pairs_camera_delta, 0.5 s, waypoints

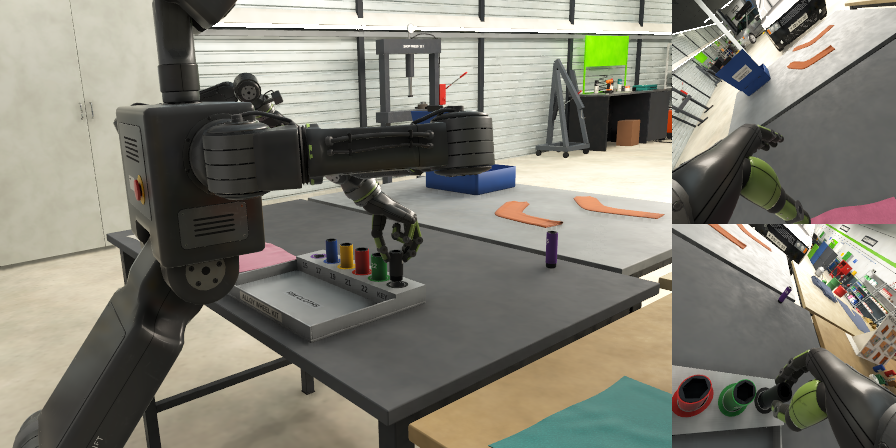R 119 62 1165, 5 97 23, 98 -9 17, 19, tips 15 30 124, 24 64 125, 6 64 125, -10 43 56, -22 42 51. L -130 -178 1597, 6 97 24, -74 20 -64, 96, tips 15 12 123, 21 -106 124, 4 -106 125, -13 -107 122, -28 -104 102. Base. Camera 439, -5 -97 -23

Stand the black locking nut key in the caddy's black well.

R: position x=+3 y=+32 z=+6 rotation rx=+0.3 ry=+0.2 rz=-0.8 grip=-15 thumb thumb_x=+2 thumb_y=+18 thumb_z=-6 index index_x=-2 index_y=-9 index_z=-3 middle middle_x=+0 middle_y=-9 middle_z=-3 ring ring_x=+0 ring_y=+0 ring_z=+0 little little_x=+0 little_y=+0 little_z=+0 | L: position x=+0 y=+0 z=+0
